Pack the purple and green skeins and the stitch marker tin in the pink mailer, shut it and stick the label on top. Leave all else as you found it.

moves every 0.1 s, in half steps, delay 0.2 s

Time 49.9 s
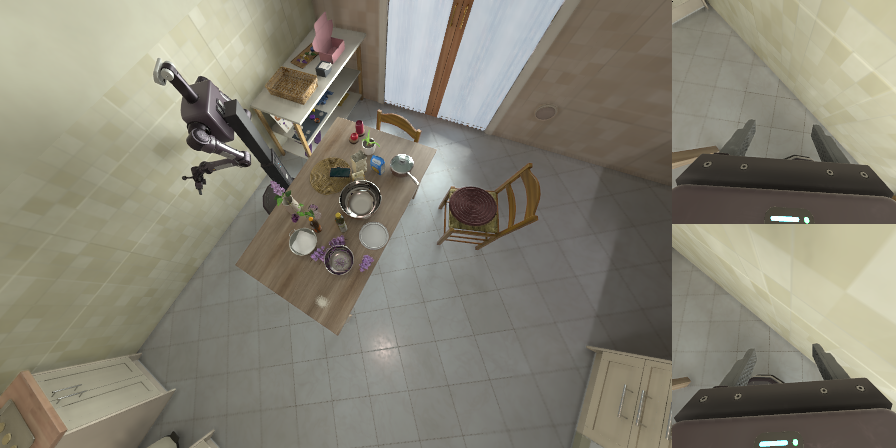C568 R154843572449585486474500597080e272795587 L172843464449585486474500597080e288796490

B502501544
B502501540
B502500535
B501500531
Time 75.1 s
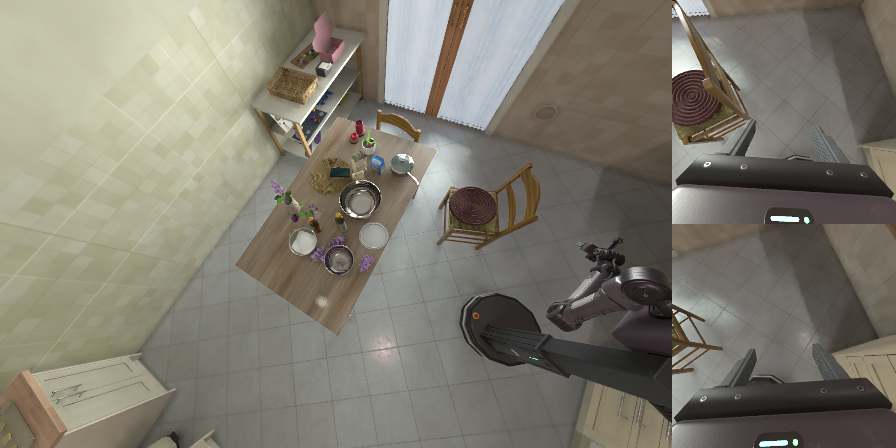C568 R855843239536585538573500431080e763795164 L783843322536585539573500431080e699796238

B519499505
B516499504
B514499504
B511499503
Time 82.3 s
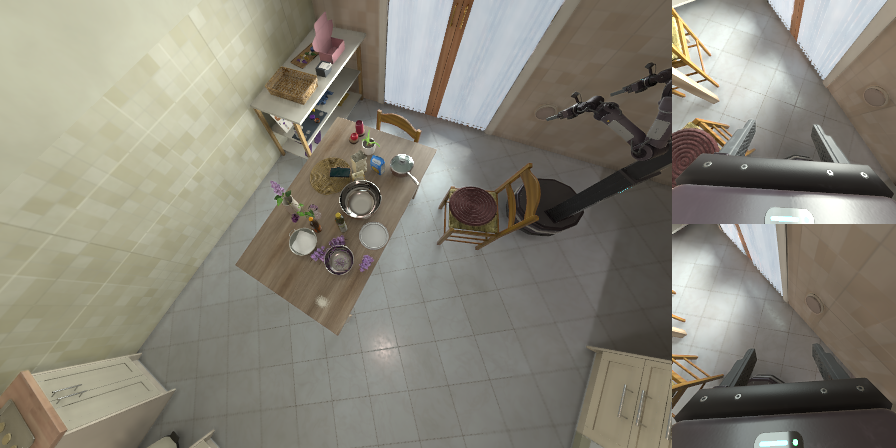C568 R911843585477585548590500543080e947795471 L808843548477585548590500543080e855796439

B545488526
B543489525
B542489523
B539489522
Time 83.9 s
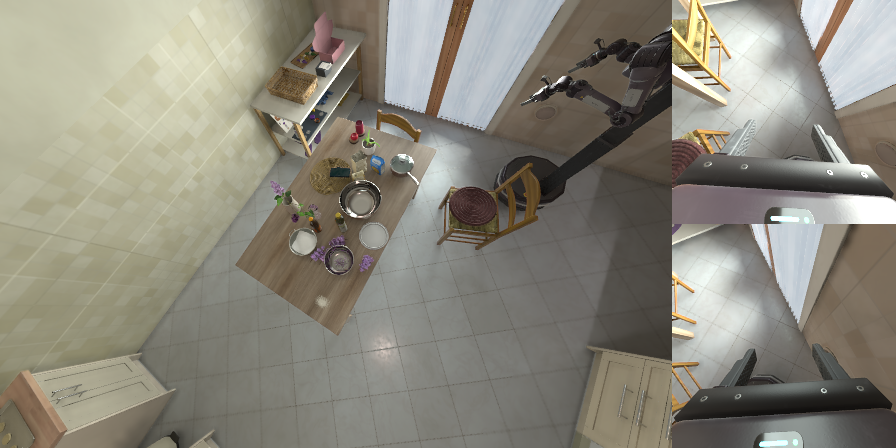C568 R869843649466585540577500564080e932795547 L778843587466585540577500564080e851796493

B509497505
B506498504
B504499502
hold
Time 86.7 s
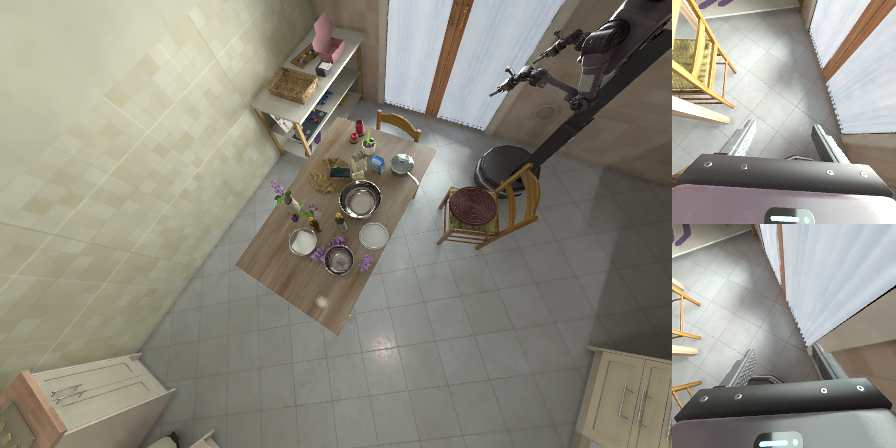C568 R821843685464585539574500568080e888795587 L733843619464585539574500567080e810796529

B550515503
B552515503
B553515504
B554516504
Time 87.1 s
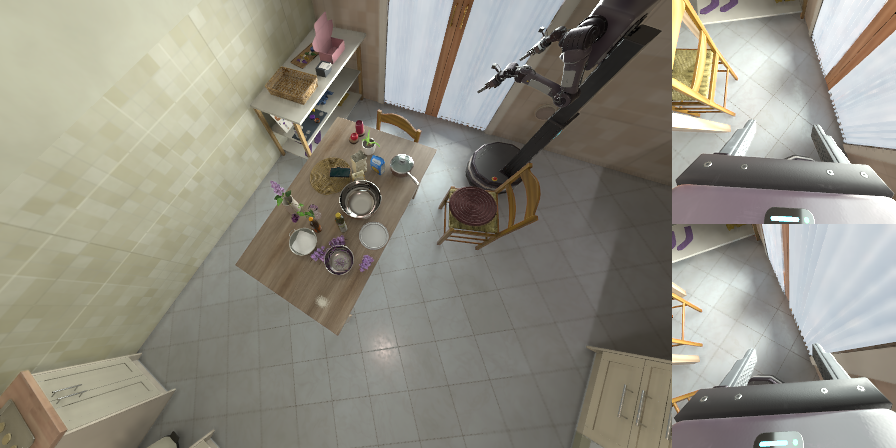C568 R802843698464585538573500568080e870795601 L714843631464585539573500568080e792796541

B555516504
B557517504
B558517504
B559517504
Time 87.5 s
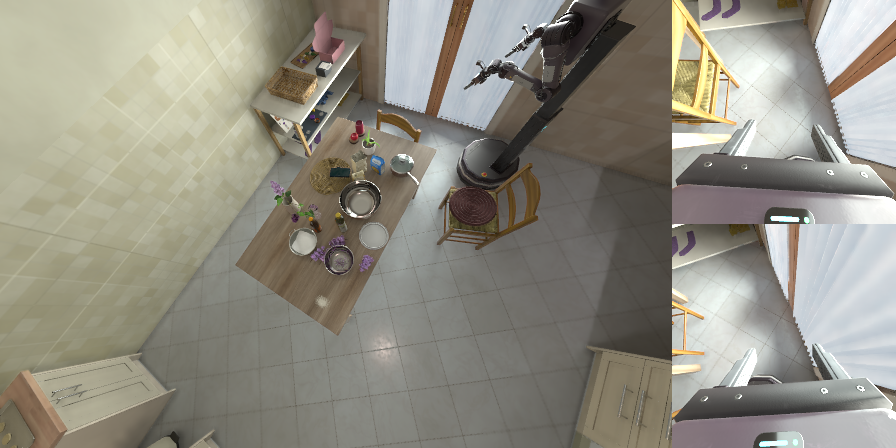C568 R780843712463585538572500569080e850795616 L693843644463585538572500569080e772796556

B560517504
B561518504
B561518504
B562518504
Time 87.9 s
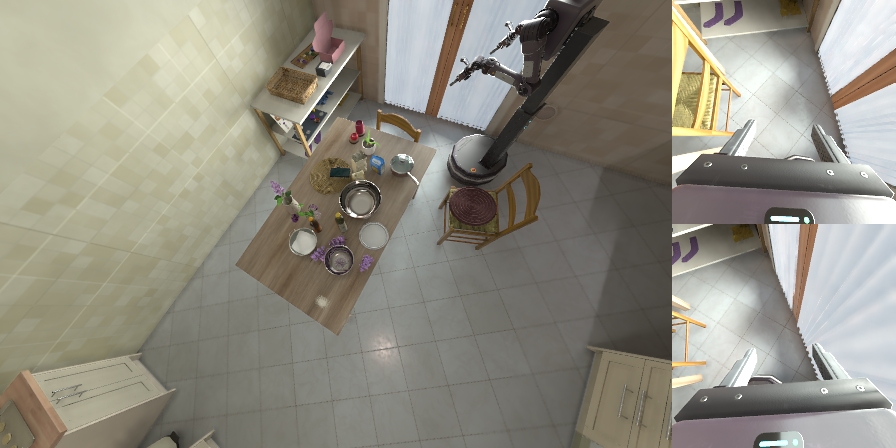C568 R755843728463585538571500570080e827795632 L670843659463585538571500570080e750796571

B563518504
B563519504
B563519504
B563519504
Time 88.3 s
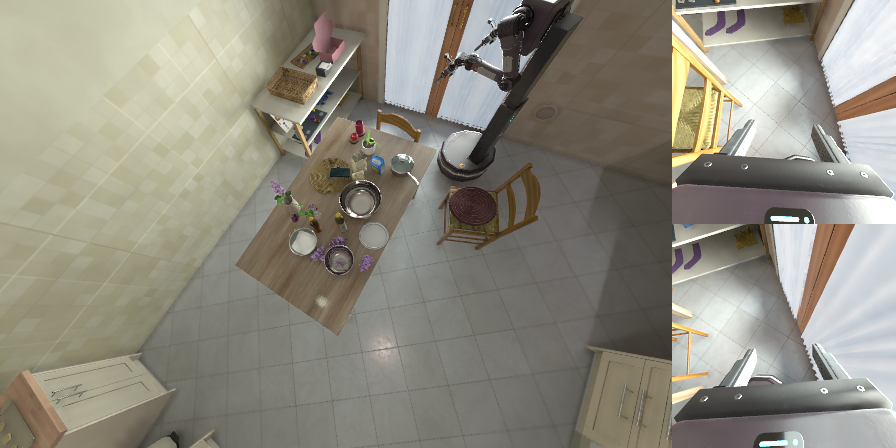C568 R730843744462585537570500571080e802795649 L645843674462585537571500571080e727796587

B563518504
B563518504
B563519505
B563519505
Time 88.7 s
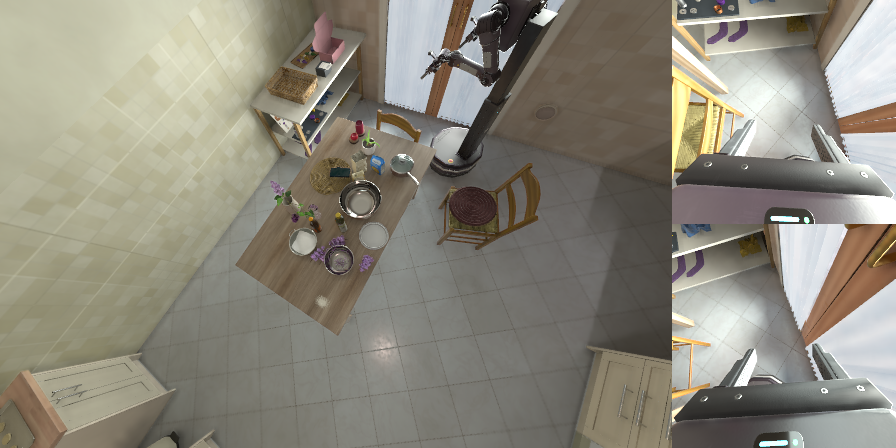C568 R704843759462585537570500572080e777795666 L620843688462585537570500572080e703796603

B563518504
B562518504
B562518504
B561518504
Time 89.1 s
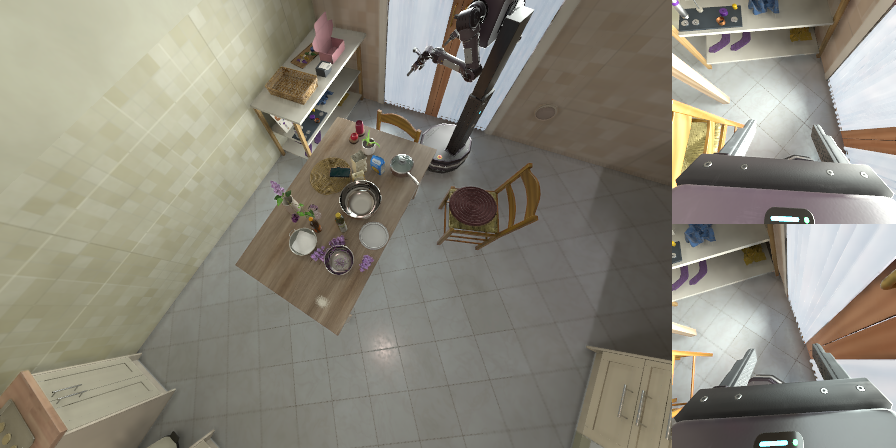C568 R677843775461585536568500573080e752795682 L595843703461585536569500573080e678796618

B560518504
B559518504
B559517504
B558517504
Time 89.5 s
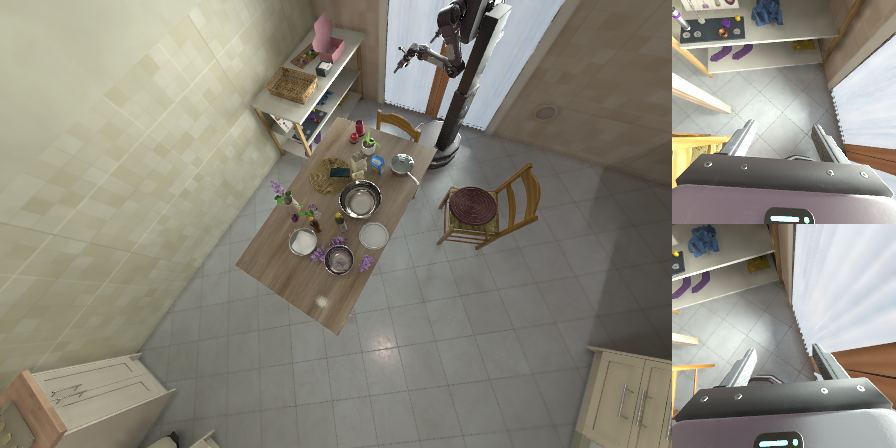C568 R652843790461585536568500574080e728795698 L570843716461585536568500574080e655796633

B556516504
B555516503
B554516503
B552515504
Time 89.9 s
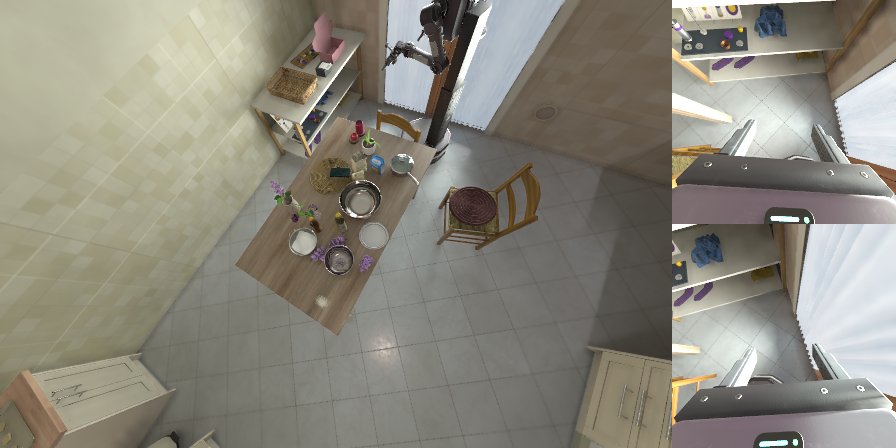C568 R627843803461585535567500575080e704795713 L546843729461585535567500574080e632796647

B550515504
B549515503
B548514503
B546513503
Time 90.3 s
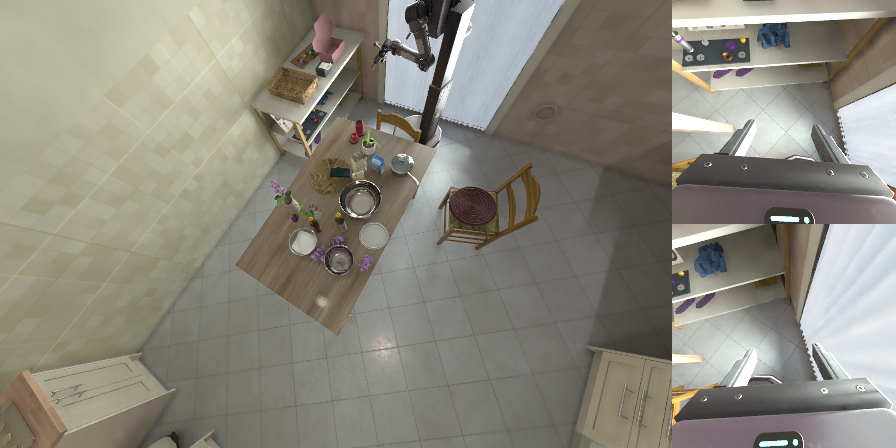C568 R605843815460585535566500575080e683795725 L524843740460585535566500575080e611796659

B544513503
B542512503
B540511503
B538511502
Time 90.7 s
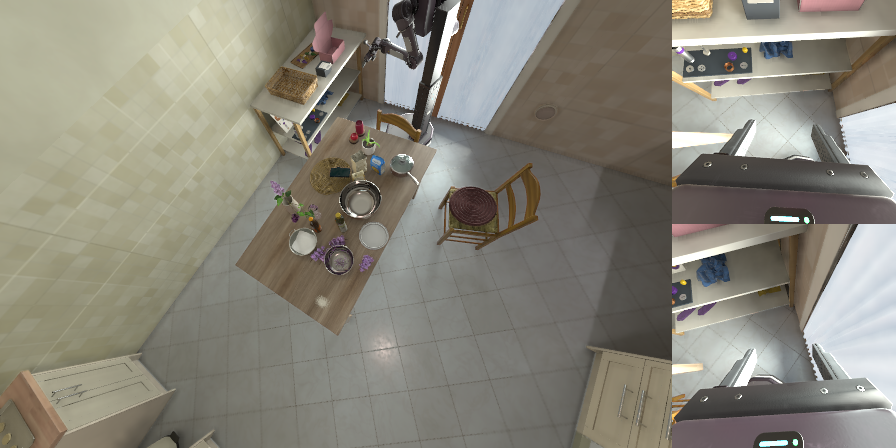C568 R585843826460585534565500576080e664795737 L505843750460585534565500576080e593796669

B536511502
B533510502
B531509502
B529508502
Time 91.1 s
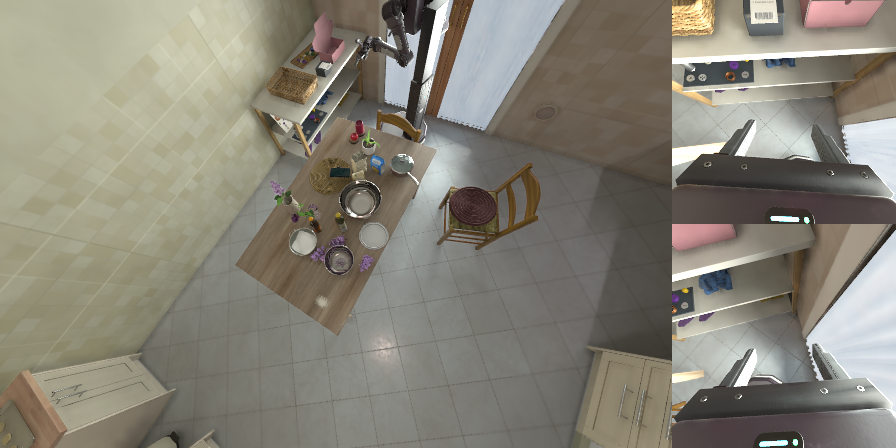C568 R568843834460585534565500576080e648795746 L490843758459585534565500576080e578796678

B527508502
B524507502
B522506502
B519506501
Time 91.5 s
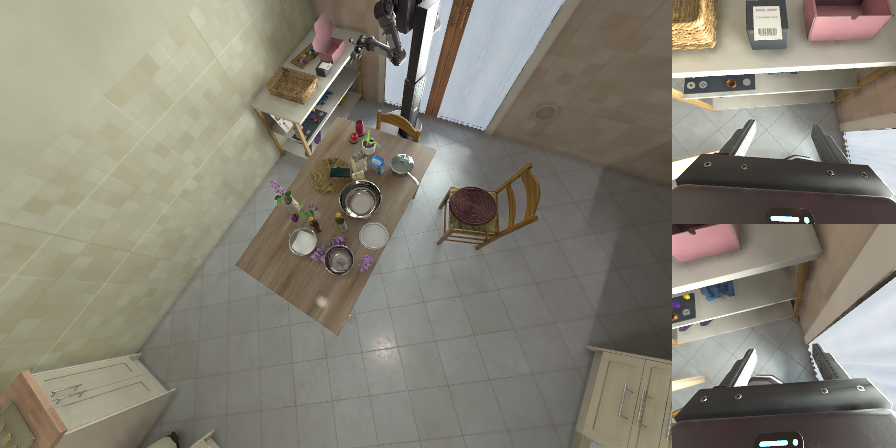C568 R556843841459585534564500577080e636795753 L477843764459585534564500577080e566796684

B517505501
B515504501
B512503501
B509503500
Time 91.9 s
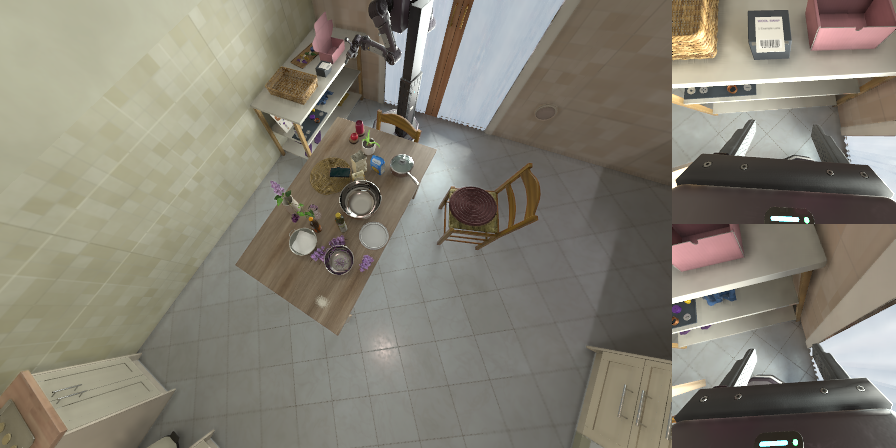C568 R547843845459585534564500577080e628795757 L469843768459585534564500577080e558796689

B506502500
B504501500
hold
hold
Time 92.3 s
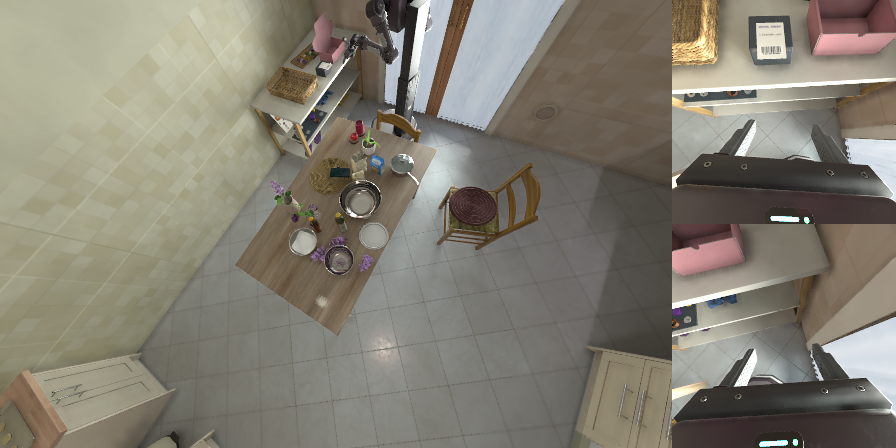C568 R543843847459585533564500577080e624795759 L465843770459585534564500577080e554796691

hold
R502504499 L502504499
R500518500e498518501 L500518500e498518501
R500532500e498536501 L499532498e498536501
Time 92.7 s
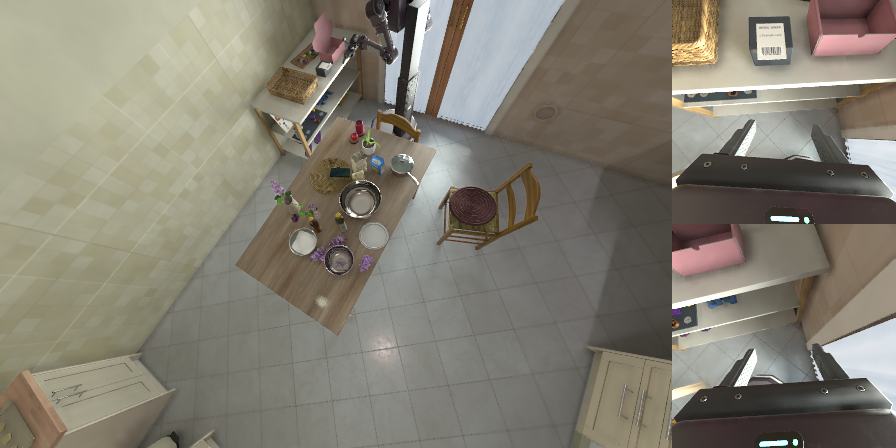C568 R543843847459585534564500577080e624795760 L465843770459585534564500577080e554796691

R501536497e500542500 L501536497e499542498
R501528497e502534499 L502528499e499534498
R502516499e500520500 L504516498e500520500
R502502499
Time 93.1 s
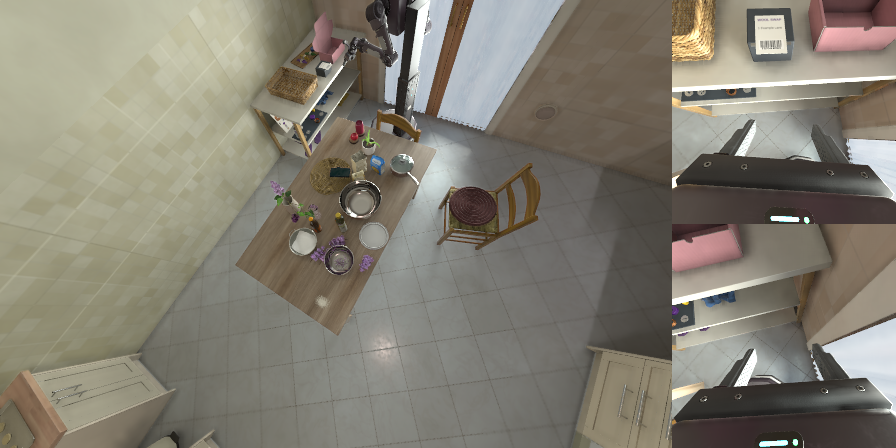C568 R543849847459585533564500577080e623801760 L465849770459585534564500577080e554802691

hold
hold
hold
R502500499 L501500497498504501476
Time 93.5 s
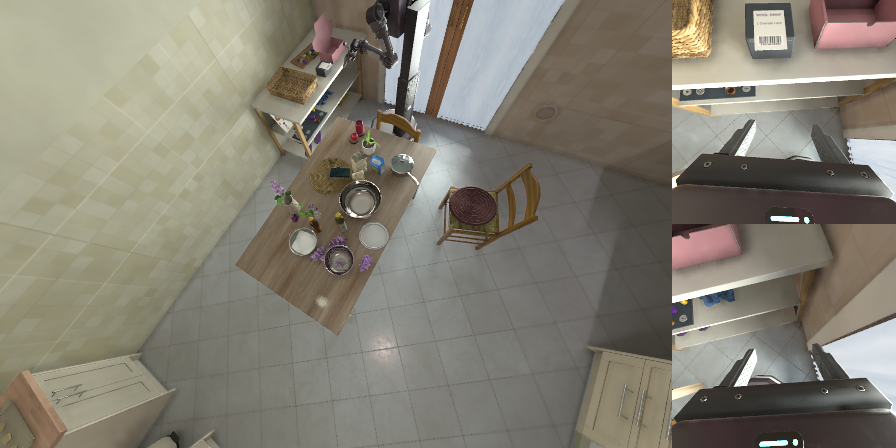C568 R543851847459585534564500577080e623804760 L465851770459585534564500577080e554805691

L502500495495510502500
L503502488491518504500
L505504482488524508500
L508504474486528508500
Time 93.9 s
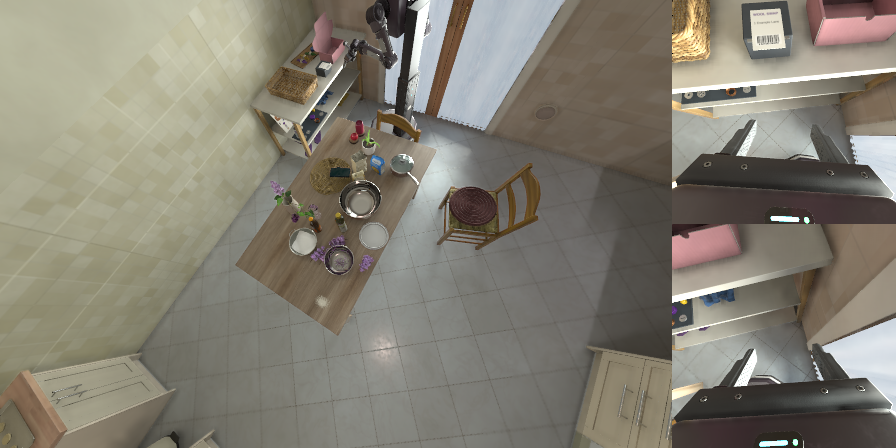C568 R543851847459585534564500577080e623804760 L465851769460585533568503573070e553805690

L510500465484530507500
L512498459484530507500
L514496454484530507500
L514490449484530507500
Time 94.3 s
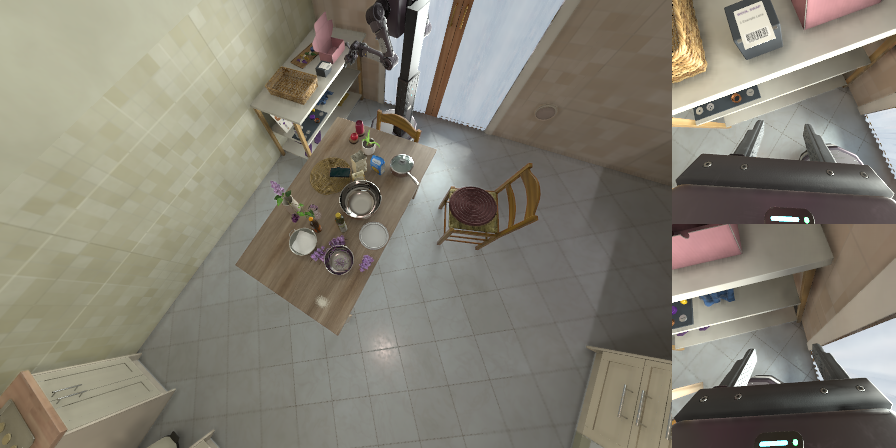C568 R543851847459585534564500577080e623804760 L467852763462587532582515556056e554803685

L515488447484530507500
L516488449484530507500
L514488454485526505500
L510490469488518503500
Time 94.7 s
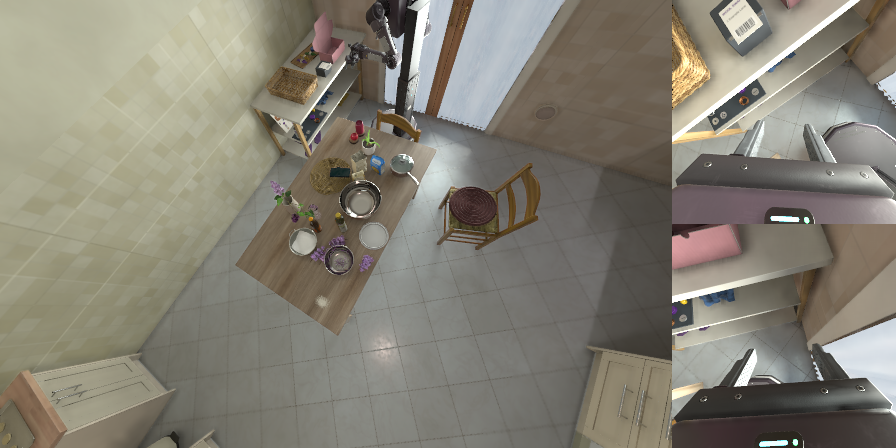C568 R543851847459585534564500577080e623804760 L469850752464588530591526533056e558798679

L506496484493512503500
L501498493
L501498497500502500500
hold
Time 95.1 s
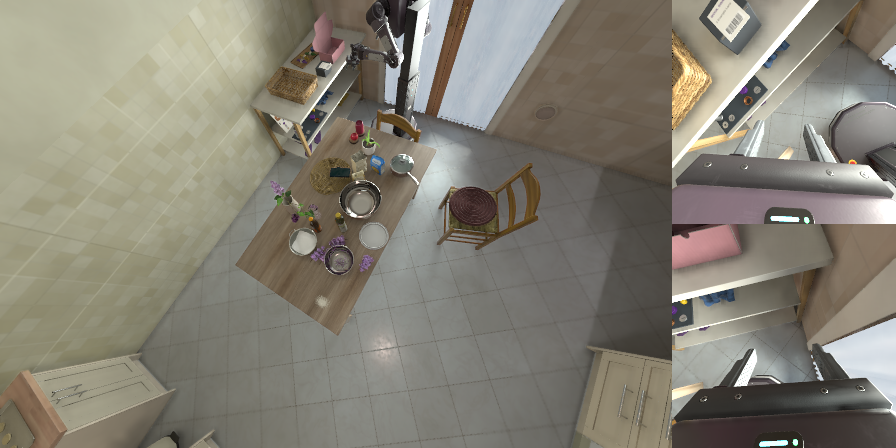C568 R543851847459585534564500577080e623804760 L471849746465589527593531518056e561795677

hold
hold
B503503494
B508509483
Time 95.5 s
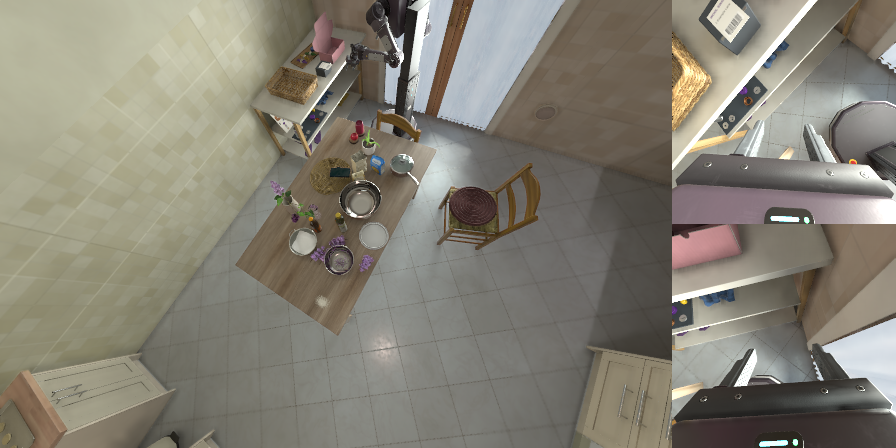C568 R543851847459585534564500577080e623804760 L471848746465590528593531518056e562795678

B513516471
B518522461
B523528452
B527532443
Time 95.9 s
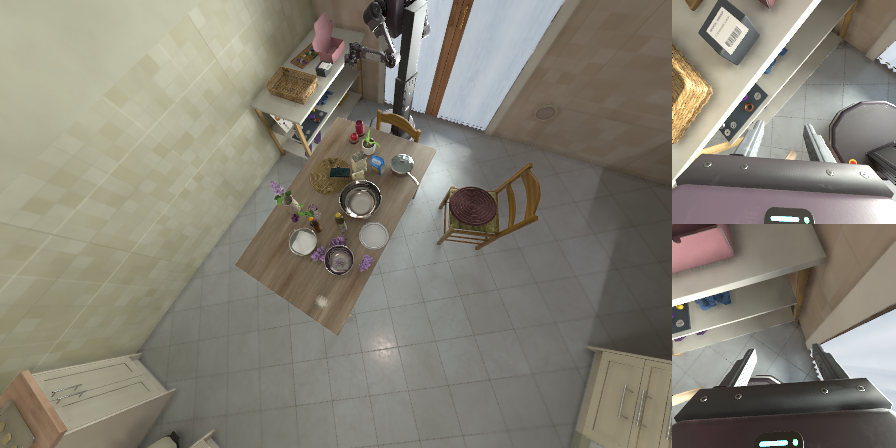C568 R544851849461585536568500573080e620804757 L466848752467589530594531512056e554795678

B530535435
B533537430
L501500502 B535539426
B536540425
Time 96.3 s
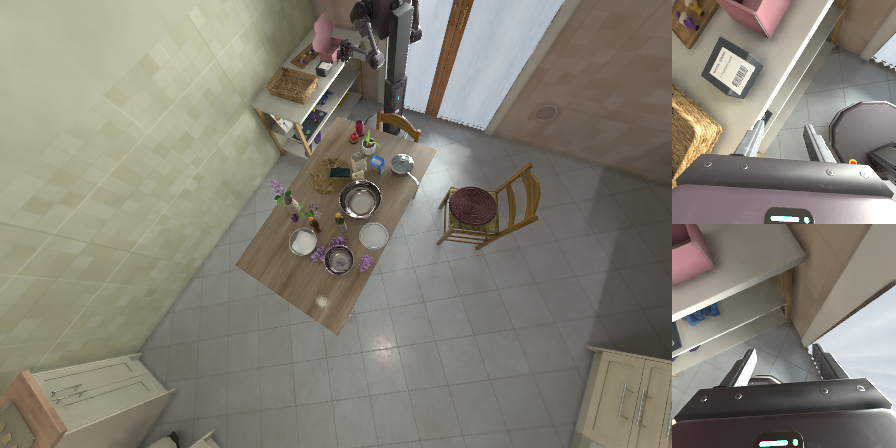C568 R545851852469585543581500559080e604804749 L451848771473589536595531494056e526795682

B536540425
B535539427
B533537430
B531535435
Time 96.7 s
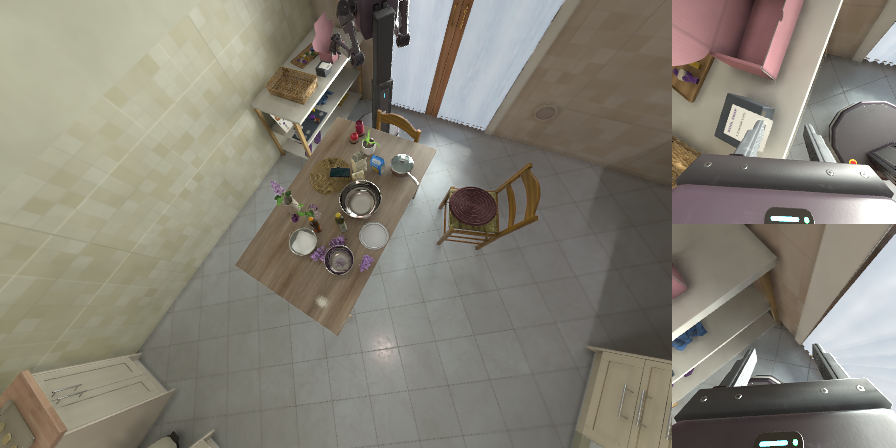C568 R548851856480585549592500539080e582804742 L438849800482590541591531472056e491795695

B527531443
B523526451
B518521461
B513516471
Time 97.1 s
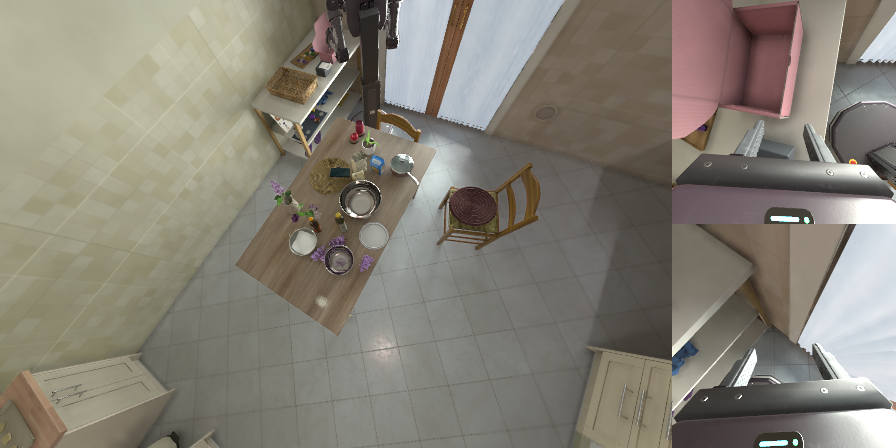C568 R552851859489585552598500520080e562804740 L432849825490590543584531455056e463795713

B507510483
B503503494
hold
hold
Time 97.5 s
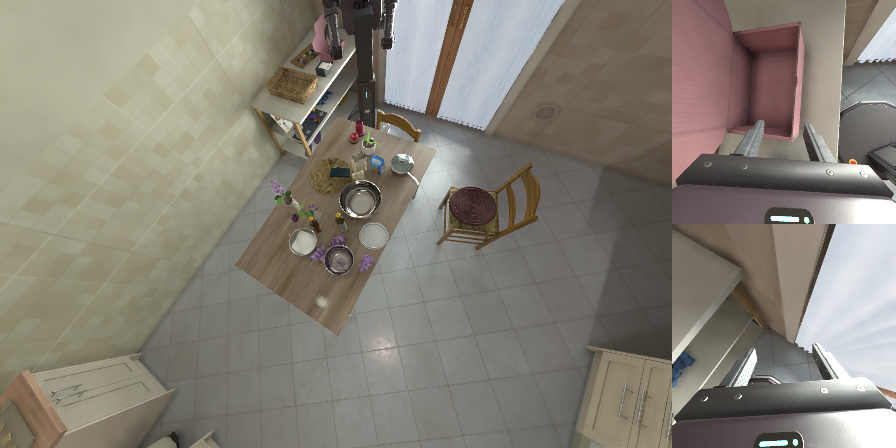C568 R553851860493585552599500513080e552804741 L431849835494590544580531449056e452795723

hold
hold
hold
hold
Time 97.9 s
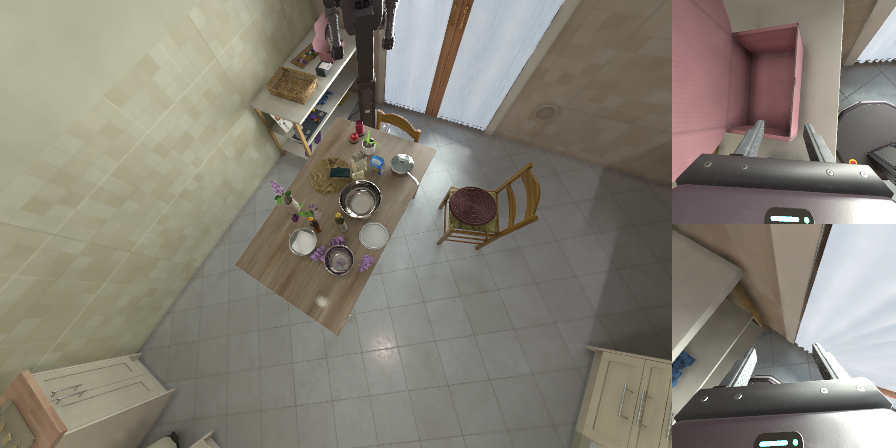C568 R554851860493585552599500513080e553804741 L432848835493589544580531449056e452795723

hold
hold
L496500495499504503503
L487502491496510506500
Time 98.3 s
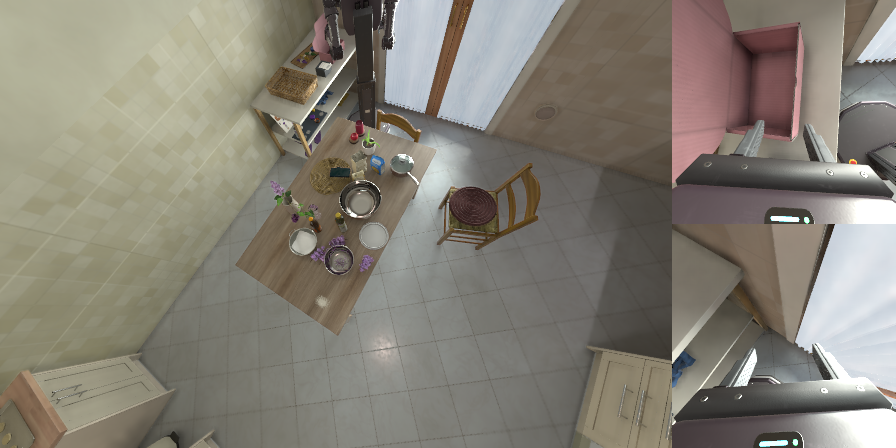C568 R554851860493585552599500513080e553804741 L432849835493590544580531449056e452795723

L468506482492516510500
L445512472490524516500
L429516464489528518500
L418516460487528519500
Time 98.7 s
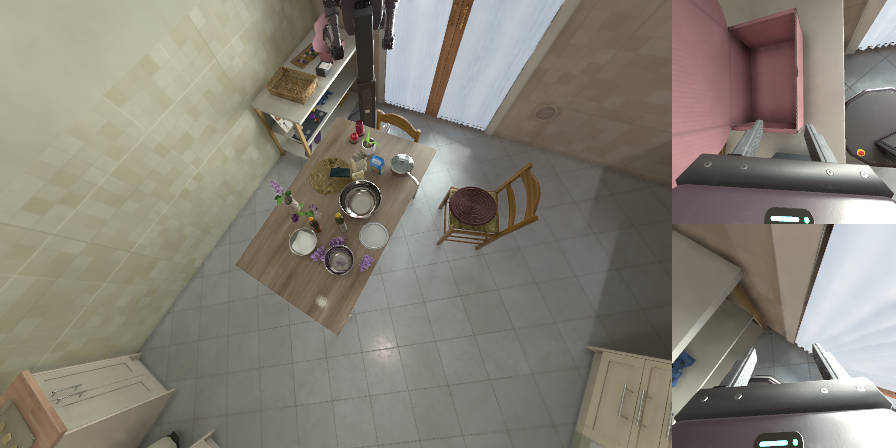C568 R554851860493585552599500513080e553804741 L427850832492591541573533440059e453796724

L410518458487526519500
L407518459487528519500
L404518463487528519500
L400516469488528521500e435492497
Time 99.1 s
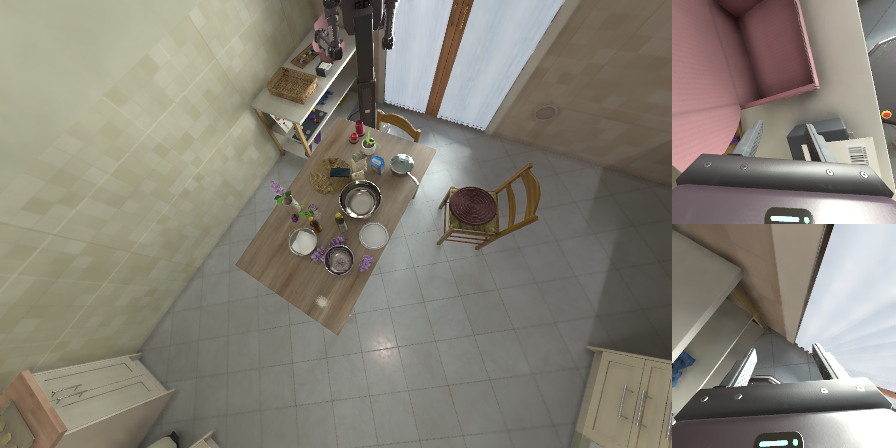C568 R554851860493585552599500513080e553804741 L408854824486593535553536423059e449799727

L398514479487528519500e430492506
L397512490487528519500e423490513
L399510509487528519500e417490525
L407510527484528518500e415494539
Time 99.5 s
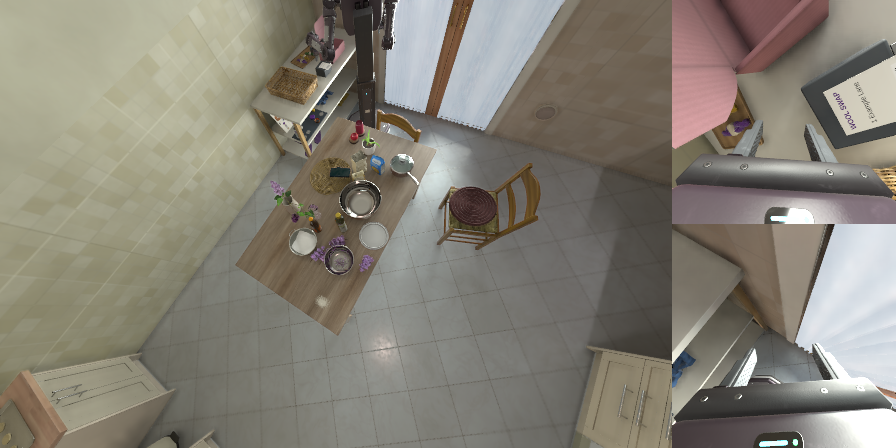C568 R554851860493585552599500513080e553804741 L385858819479593529529534411059e434797728

L417508545483528516500e417494554
L429506557483528516500
L441506564483528516500
L448506570483528516500
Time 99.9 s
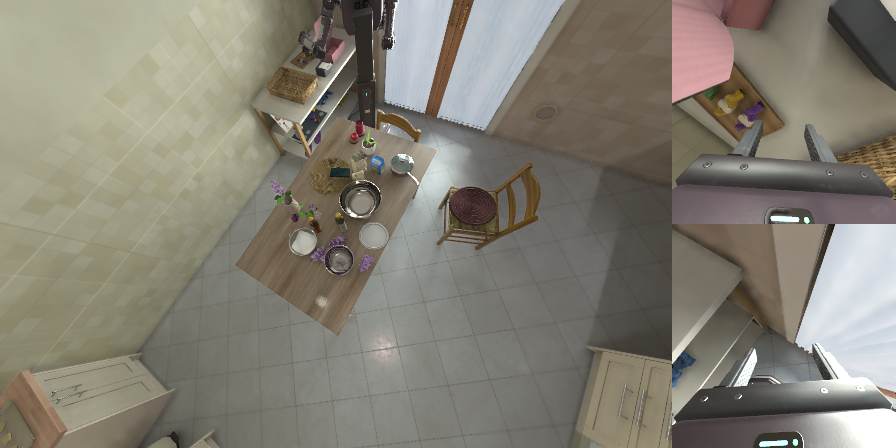C568 R553851860493585552599500513080e553804741 L364860827473593523504525403059e415796737

L452504573484528514500
L456506573484528514500
L462512566485528516500
L468516554487526515500
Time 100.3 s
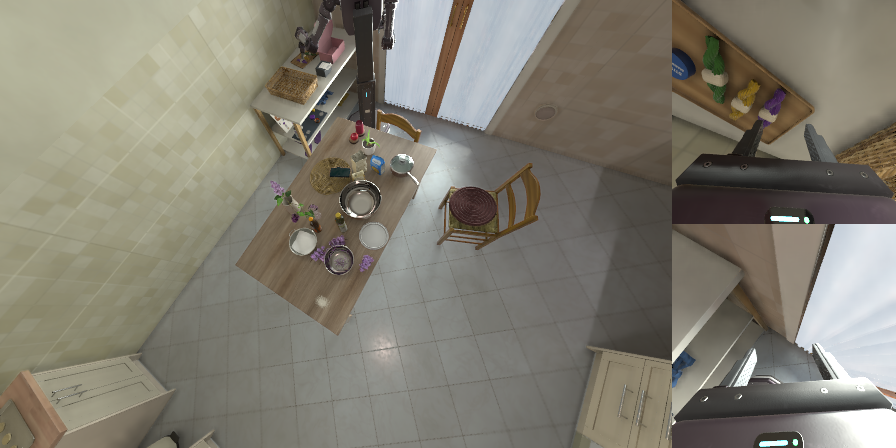C568 R554851860493585552599500513080e553804741 L352862843467593518480512403059e399792753

L478522534492518510500
L489524514496508506500
L499516503
L502502499
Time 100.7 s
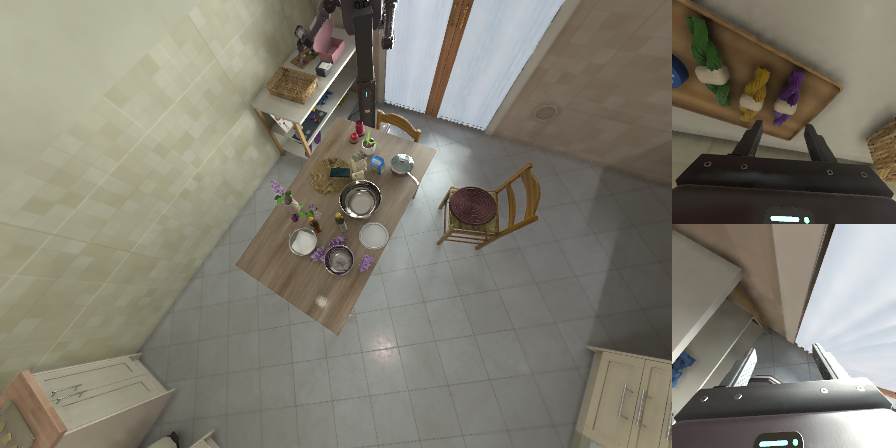C568 R553851860493585552599500513080e553804741 L345867854461591515464500407059e392788767

hold
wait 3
L504498498
L505498498
hold
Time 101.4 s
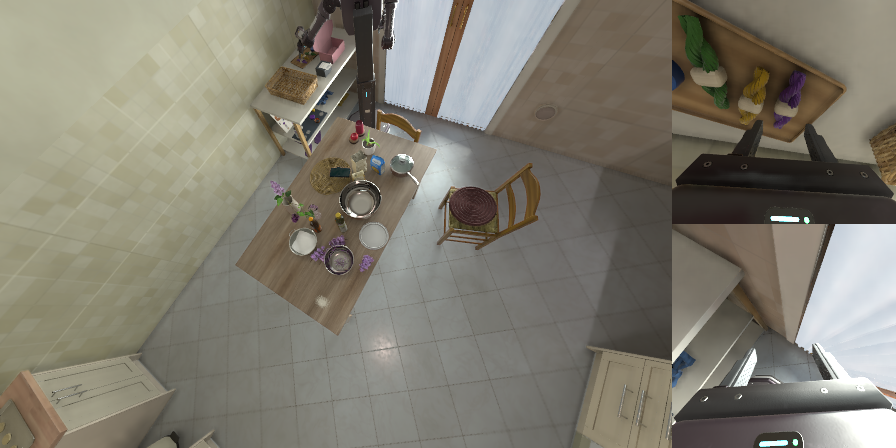C568 R554851860493585552599500513080e553804741 L345869854460591515464500407059e392788768

hold
hold
L501510497
L498526496500502500500
L496542495e508510514
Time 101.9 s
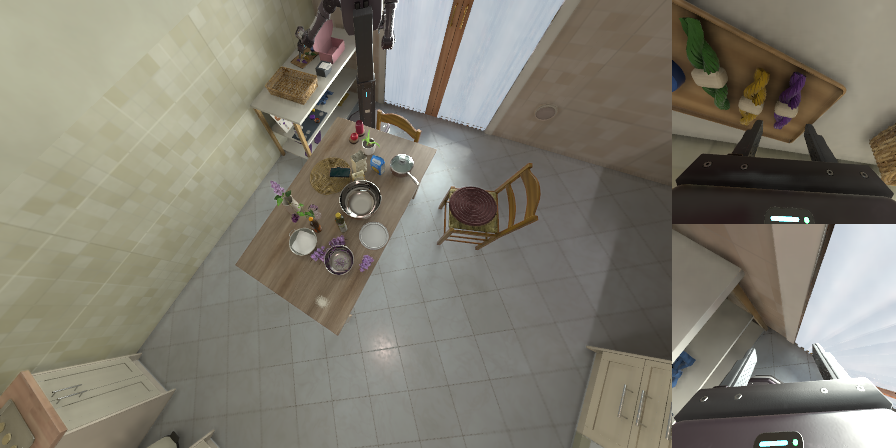C568 R554851860493585552599500513080e553804741 L346869854460591515464500407059e392788768

L494548496500500500500e511514519
L497542499
L496528500
L497514499
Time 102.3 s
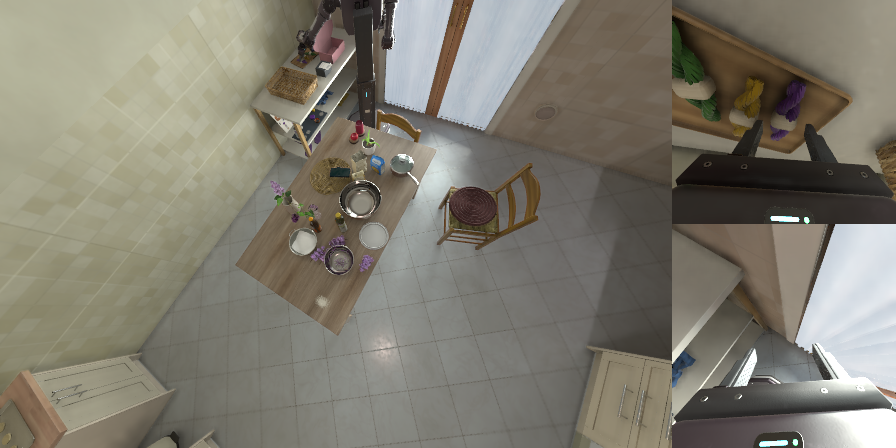C568 R554851860493585552599500513080e553804741 L345878854461591515463500407059e394790771

hold
L504498498
L504498498500500500460
L504498498500500500460
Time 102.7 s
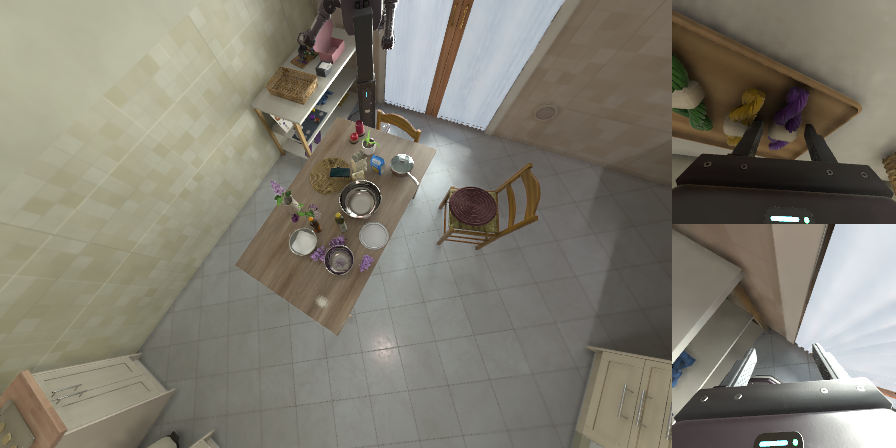C568 R554851860493585552599500513080e553804741 L343882854461591515463500407059e394791773

L502498499500500500460
hold
hold
L503496497500500500463
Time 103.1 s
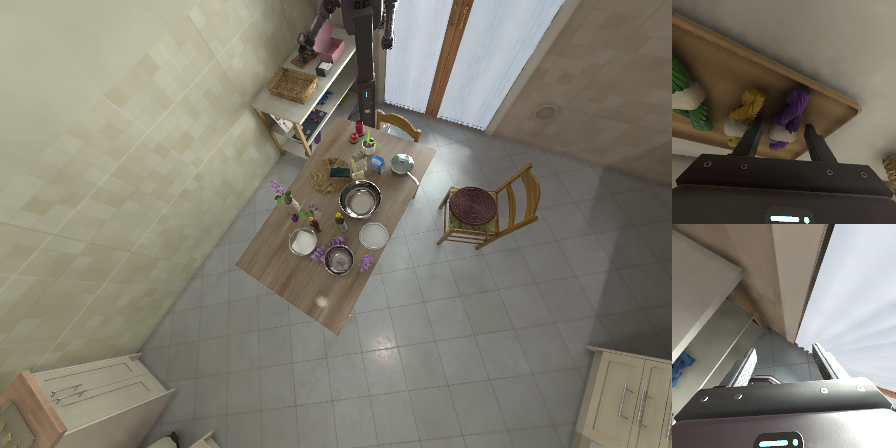C568 R554851860493585552599500513080e553804741 L344882854461591515463500407058e394791773

hold
hold
hold
hold
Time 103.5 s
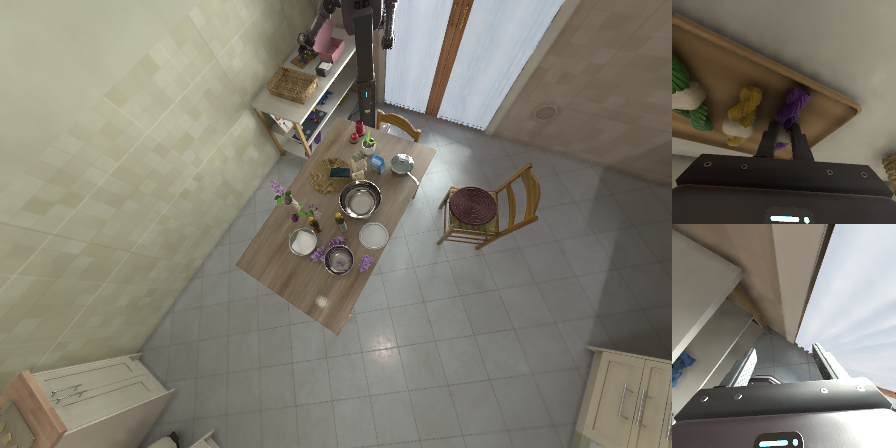C568 R554851860493585552599500513080e553804741 L344882854461591515463500407020e394791773

L502496499
L504482498
L507466492500502500500
L514448474503506497500
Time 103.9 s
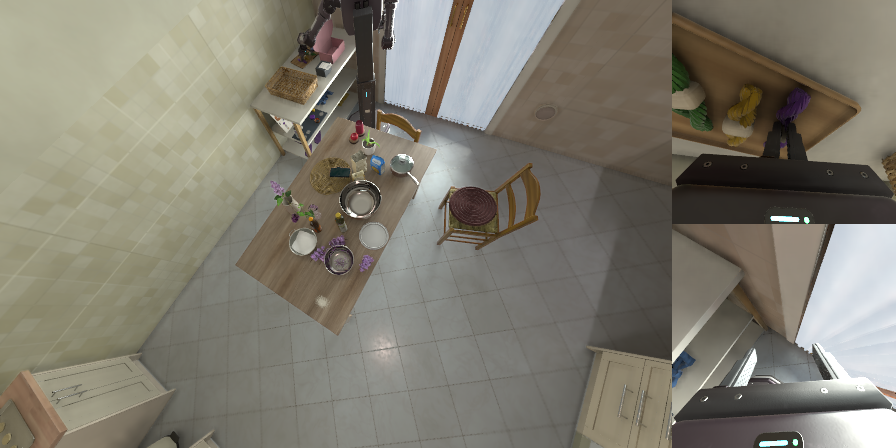C568 R554851860493585552599500513080e553804741 L344882854461591515463500407009e394791773

L524438452503508492500
L534442430503510488500e496478418
L540454415502512486500e507478409
L552466412502512486500e516478409
